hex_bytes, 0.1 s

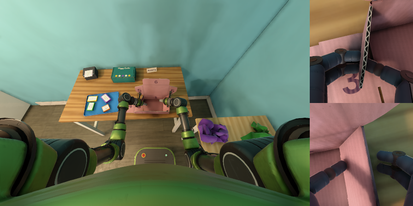R 112 809 470, 4 86 51, 99 3 -13, 47, tips 0 -32 132, 12 32 135, -12 32 135. L -119 840 472, 16 88 45, 94 0 -34, 0, tips 0 7 128, 12 -8 129, -12 -8 129. Base. Head 0 61. Camera 848, 0 87 49, 100 0 0

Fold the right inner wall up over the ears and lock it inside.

80C80782B7FE860787A49800800800800800800800800800800800800800800800FFF800800800800800800800800800800800800800800
